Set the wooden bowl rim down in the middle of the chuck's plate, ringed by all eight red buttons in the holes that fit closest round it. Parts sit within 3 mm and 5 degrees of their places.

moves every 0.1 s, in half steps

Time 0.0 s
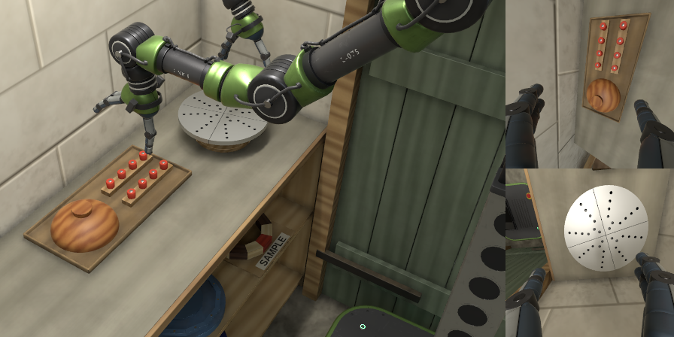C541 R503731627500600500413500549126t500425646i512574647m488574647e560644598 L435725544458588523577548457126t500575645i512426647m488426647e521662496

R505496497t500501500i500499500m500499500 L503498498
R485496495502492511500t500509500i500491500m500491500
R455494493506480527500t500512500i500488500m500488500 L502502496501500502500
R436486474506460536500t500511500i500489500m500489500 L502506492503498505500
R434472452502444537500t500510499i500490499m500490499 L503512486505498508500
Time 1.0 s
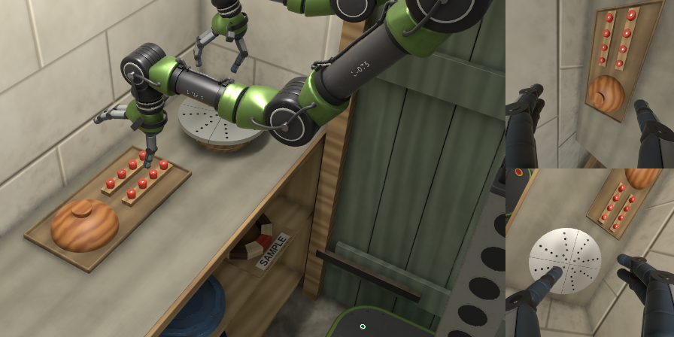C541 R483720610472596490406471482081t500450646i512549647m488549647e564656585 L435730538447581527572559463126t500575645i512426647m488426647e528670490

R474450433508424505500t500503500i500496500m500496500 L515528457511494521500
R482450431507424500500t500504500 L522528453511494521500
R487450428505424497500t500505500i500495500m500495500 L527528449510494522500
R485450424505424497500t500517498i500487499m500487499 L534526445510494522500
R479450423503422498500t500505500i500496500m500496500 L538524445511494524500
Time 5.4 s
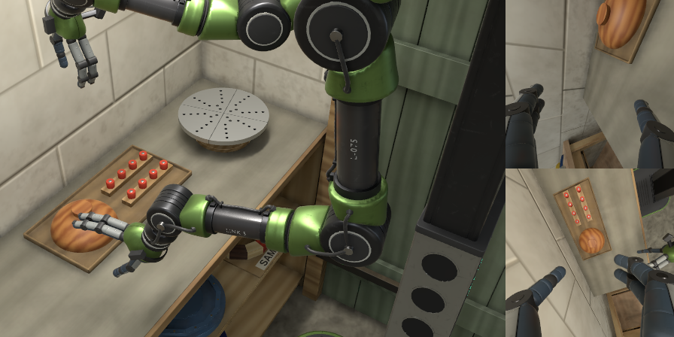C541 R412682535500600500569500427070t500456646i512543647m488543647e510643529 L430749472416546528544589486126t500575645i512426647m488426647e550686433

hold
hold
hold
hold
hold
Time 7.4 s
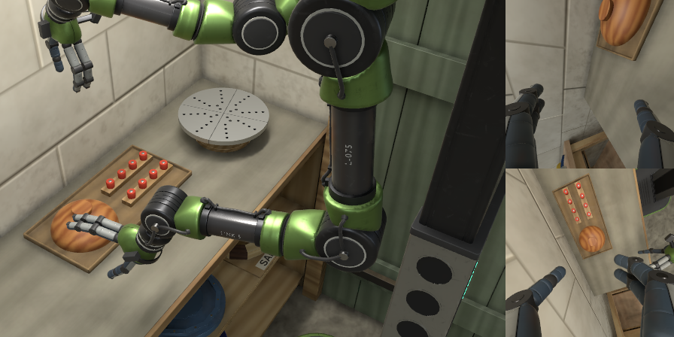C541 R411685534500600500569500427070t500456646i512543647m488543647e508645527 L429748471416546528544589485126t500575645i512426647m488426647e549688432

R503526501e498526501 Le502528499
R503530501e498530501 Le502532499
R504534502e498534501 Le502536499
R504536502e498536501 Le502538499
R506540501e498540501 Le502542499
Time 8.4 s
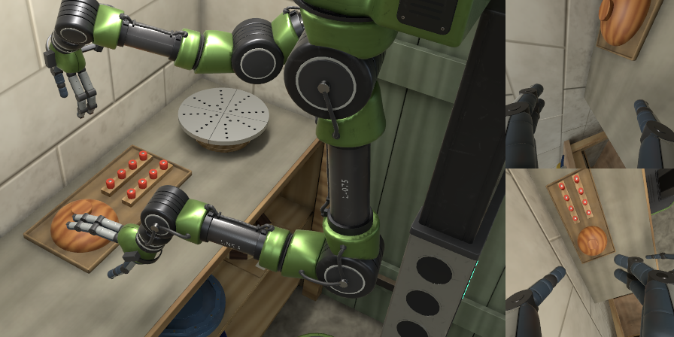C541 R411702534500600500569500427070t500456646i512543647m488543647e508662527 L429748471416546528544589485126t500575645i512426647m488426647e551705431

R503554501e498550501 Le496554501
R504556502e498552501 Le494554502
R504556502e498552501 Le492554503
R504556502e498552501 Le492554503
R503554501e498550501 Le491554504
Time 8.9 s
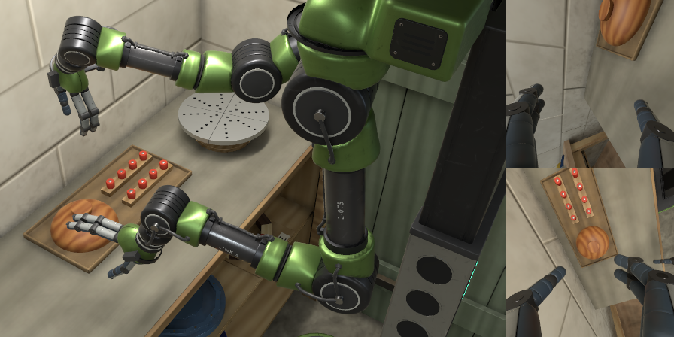C541 R411714534500600500569500427070t500456646i512543647m488543647e508674527 L429748471416546528544589485126t500575645i512426647m488426647e550716431

R504554499e498550501 Le489554505
R504552499e498550501 Le488554503
R504550499e498550501 Le486554504
R503550501e498550501 Le484554505
R503548501e498548501 Le483556506
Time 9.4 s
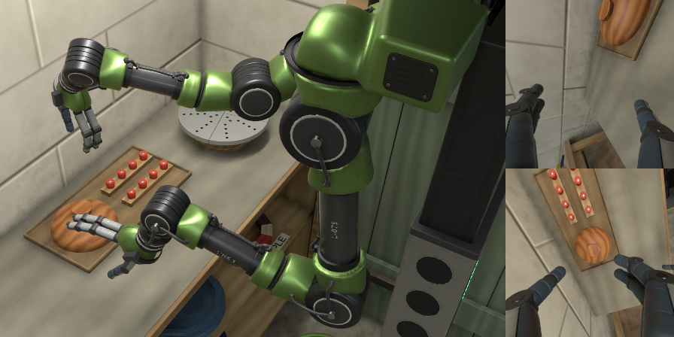C541 R411726534500600500569500427070t500456646i512543647m488543647e508685527 L429748471416546528544589486126t500575645i512426647m488426647e548727432

R503550501e498550501 Le481556508
R503550501e498550501 Le478556507
R503550501e498550501 Le478556507
R503548501e498550501 Le477556508
R504544502e498548501 Le475556509
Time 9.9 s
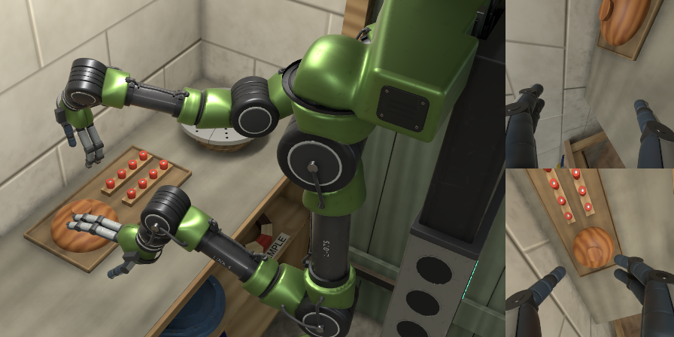C541 R411737534500600500569500427070t500456646i512543647m488543647e508696527 L429748471416546528544589485126t500575645i512426647m488426647e544739433

R504540502e498548501 Le472556509
R503538501e496544501 Le472552509
R503536501e497540499 Le475546509
R503532501e498534501 Le477538508
R503528501e498528501 L503500501e480532506
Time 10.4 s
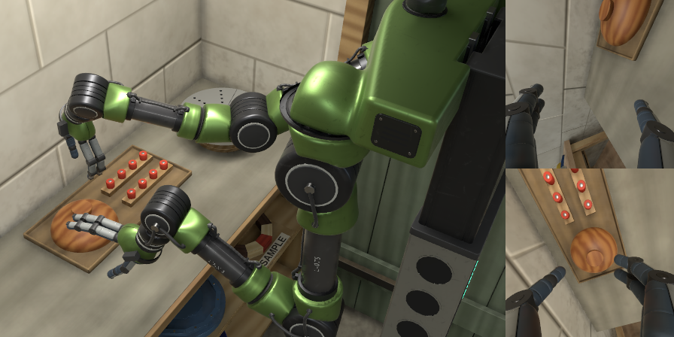C541 R411745534500600500569500427070t500456646i512543647m488543647e508706527 L429748471416546528544589486126t500575645i512426647m488426647e539750435

R503524501e498524501 Le483528506
R503520501e498520501
R503516501e498516501
R503512501
R503508501
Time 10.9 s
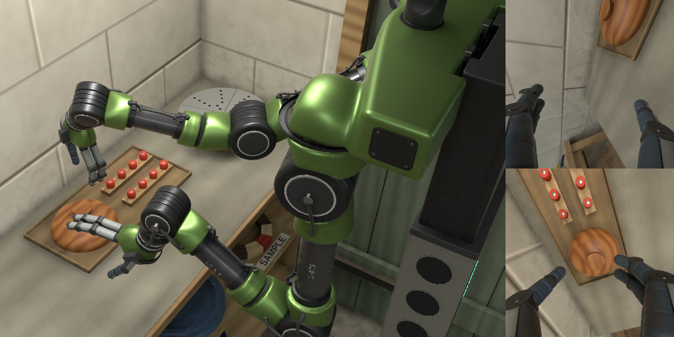C541 R411749534500600500569500427070t500456646i512543647m488543647e508710527 L429748471416546528544589486126t500575645i512426647m488426647e537755436

hold
hold
hold
R501506494500486500500
R497512488500472500500
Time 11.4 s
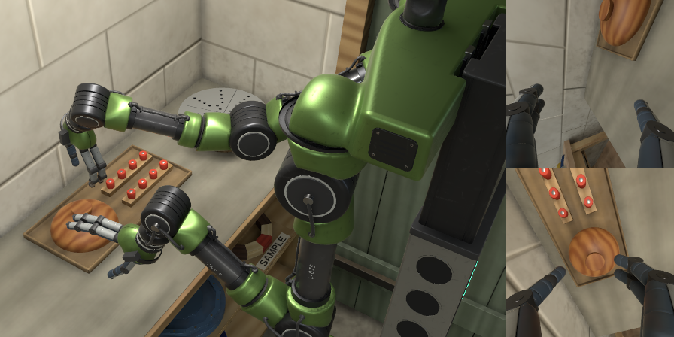C541 R411751534500600500571500430070t500456646i512543647m488543647e508711527 L429748471416546528544589486126t500575645i512426647m488426647e537755436

R494518483500460500500
R490518480500456500500
R490520480500454500500
R490522480498454501500
R491530482498454501500
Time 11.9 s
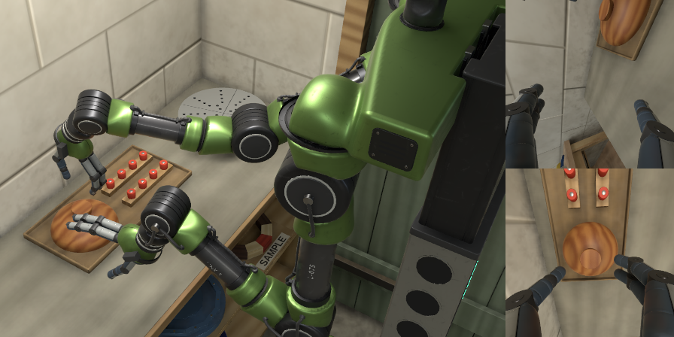C541 R408755529501600500590500457070t500456646i512543647m488543647e509712527 L429748471416546528544589486126t500575645i512426647m488426647e537755436

R492538484498456501500
R494544487498466501500
R499542491498478501500
R501532497
R502522499
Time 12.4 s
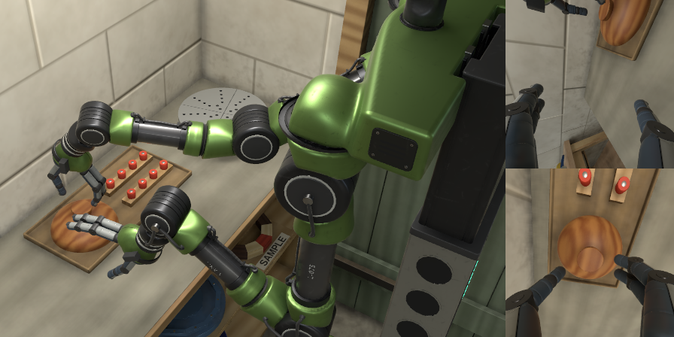C541 R407764527501600500597499475070t500456646i512543647m488543647e510714528 L429748471416546528544589486126t500575645i512426647m488426647e537755436

R503510501
R503504501
hold
hold
R503498501
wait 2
R502510499
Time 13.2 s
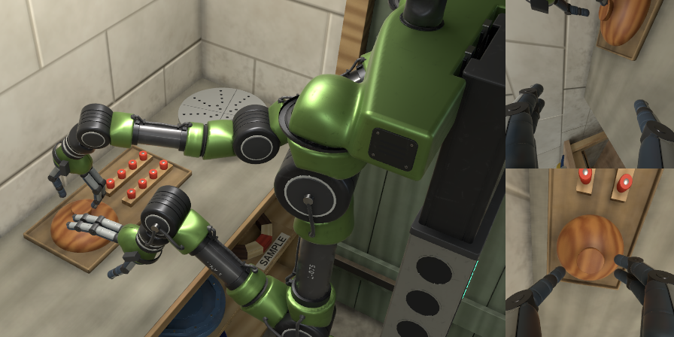C541 R407765527500600499597500475070t500456646i512543647m488543647e510714528 L429748471416546528544589486126t500575645i512426647m488426647e537755436

R502522499
R502534499
R502538499
R503532501
R503522501
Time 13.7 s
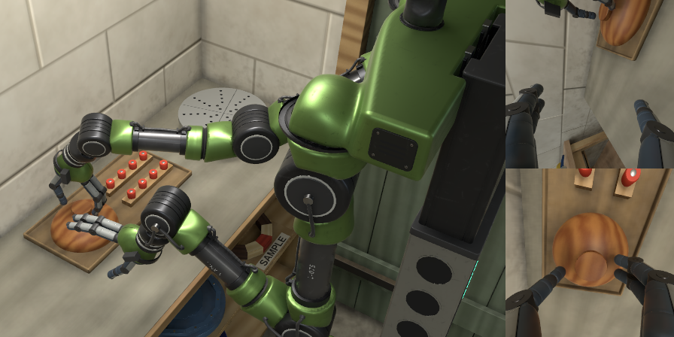C541 R407772527501600499597499475070t500456646i512543647m488543647e510714528 L429748471416546528544589486126t500575645i512426647m488426647e537755436

R503510501501500502500
hold
hold
Rt500504500i500496500m500496500
Rt500512500i500488500m500488500
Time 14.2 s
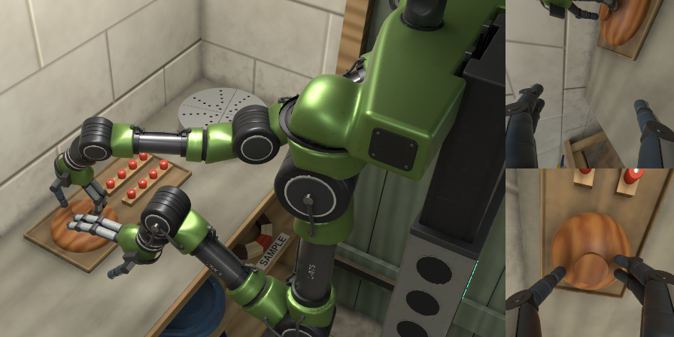C541 R407773527500600500597500475067t500458646i512541647m488541647e510714528 L429748471416546528544589486126t500575645i512426647m488426647e537755436

Ri500488500m500488500
Rt500512500i500488500m500488500
Rt500508500
Rt500508498i500494499m500495499
Rt500516495i500488497m500488497
Rt500527490i500479494m500479494
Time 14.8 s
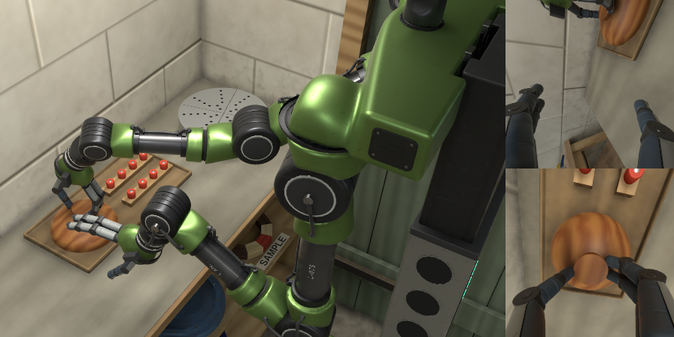C541 R407773527500600500597500475041t500471645i512530646m488530646e510714528 L429748471416546528544589486126t500575645i512426647m488426647e537755436

R503494501t500528489i500478493m500478493
R503478501t500529488i500475492m500475492
R503456501t500528489
R504426502
R505402504
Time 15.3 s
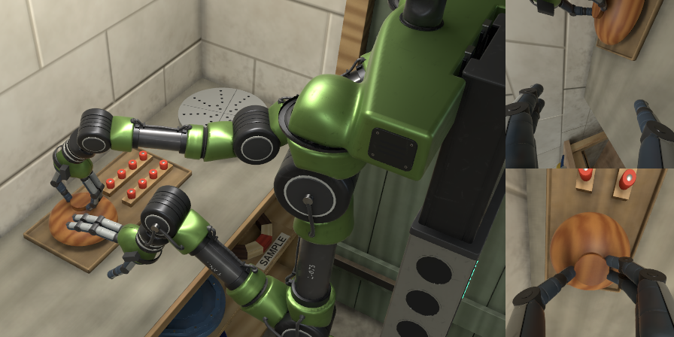C541 R407766527500600500597500475040t500473644i512530646m488529646e510714528 L429748471416546528544589486126t500575645i512426647m488426647e537755436

R516386518500504500500
R531386537500510500500
R554412565500516500500
R573442586500522500500
R585474602501524497500
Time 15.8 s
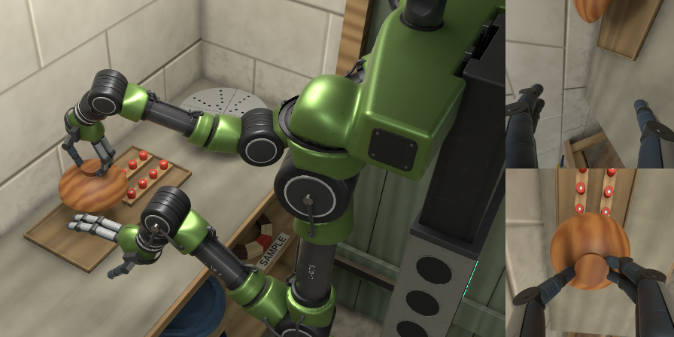C541 R415747538499600500594501466040t500473644i512530646m488529646e513718531 L429748471416546528544589486126t500575645i512426647m488426647e537755436

R589488607501526497500
R590498609501526497500
R591500608500526500500
R591500608500526500500
R592500609499526498500
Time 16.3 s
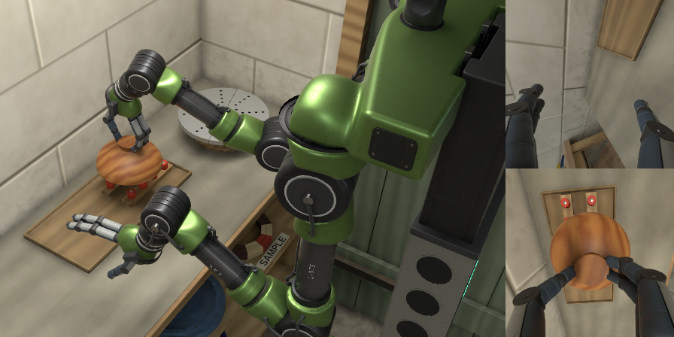C541 R434746561499600500586501449040t500473644i512530646m488529646e524730540 L429748471416546528544589486126t500575645i512426647m488426647e537755436

R590500609501528497500
R590500609501528497500
R589498607502526499500
R589498607500526500500
R589498607500526500500
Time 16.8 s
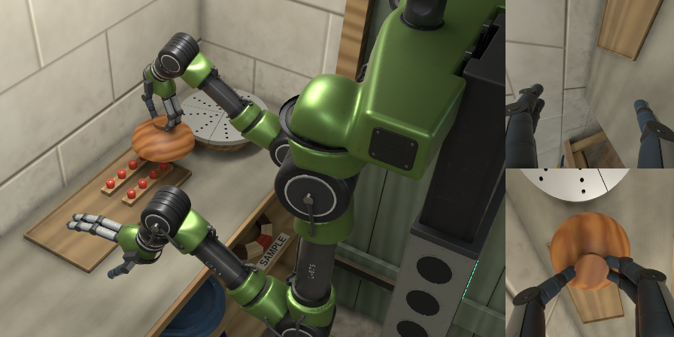C541 R452746584499600500574501433040t500473644i512530646m488529646e534737549 L429748471416546528544589485126t500575645i512426647m488426647e537755436

R589498607500526500500
R589498607502526499500
R589498607502526499500
R589498607501526497500
R589498607499526498500
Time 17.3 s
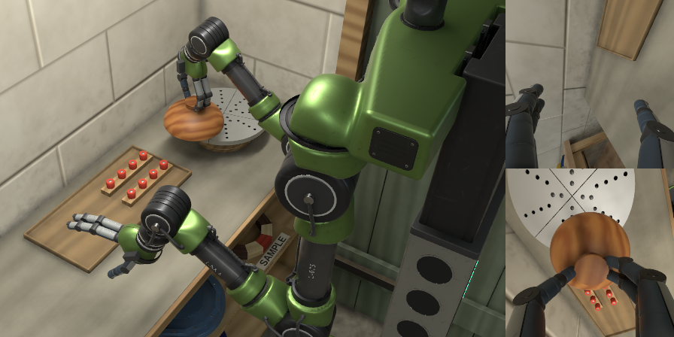C541 R471746607500600500560500420040t500473644i512530646m488529646e543740557 L429748471416546528544589485126t500575645i512426647m488426647e537755436

R587498605500526500500
R585500602500526500500
R574502588502522499500
R560508571502518499500
R540512548502512499500
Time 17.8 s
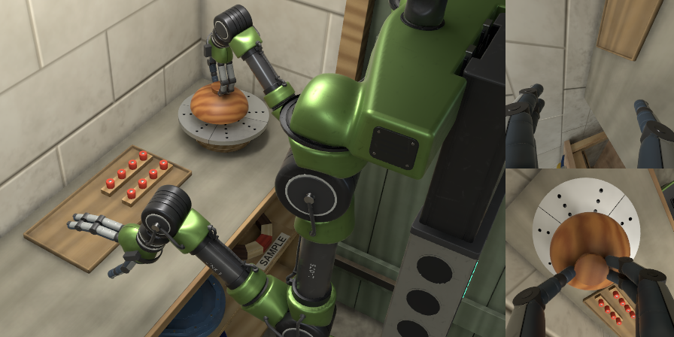C541 R487748627500600500545500411040t500473644i512530646m488529646e550741565 L429748472416546528544589485126t500575645i512426647m488426647e537755436

R525514527
R512510511
R506508501t500527490
hold
R502502499
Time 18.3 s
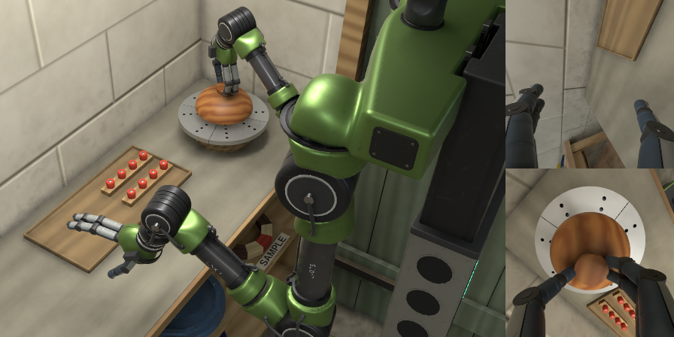C541 R489750629500600500544500410040t500473644i512530646m488529646e551741565 L429748472416546528544589485126t500575645i512426647m488426647e537755436

hold
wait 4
R501498497
R499498496
hold
hold
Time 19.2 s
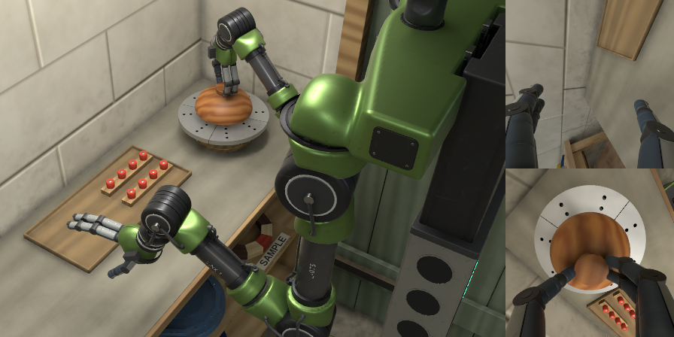C541 R489750628500600500544500410040t500473644i512530646m488529646e551741565 L429748472416546528544589485126t500575645i512426647m488426647e537755436

hold
R501504497
R500512500
R500518500
R502518499
R502516499
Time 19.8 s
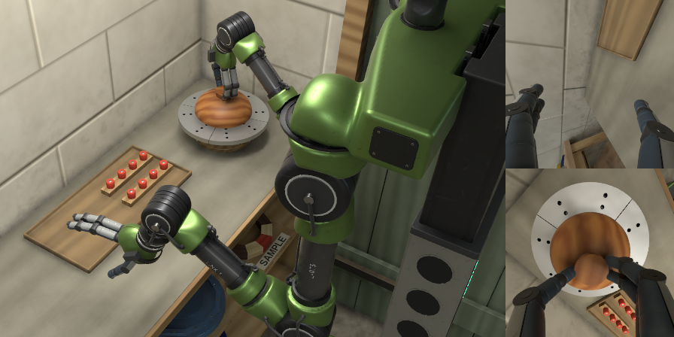C541 R488753628500600500544500410040t500473644i512530646m488529646e552742564 L429748472416546528544589485126t500575645i512426647m488426647e537755436

R502510499
R502506499
R502502499
hold
hold
R501498497
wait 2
